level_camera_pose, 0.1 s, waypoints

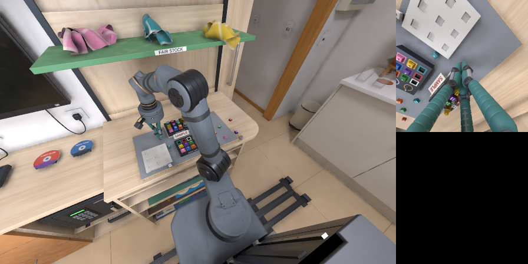R -205 540 461, 0 100 0, -95 0 -31, 3. Base. Head -24 48. Camera 582, 0 74 67, 100 0 0
R449635365500600500405500469003 B500500500 E500500

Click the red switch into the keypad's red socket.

R448637365500600500405500470000 E501500
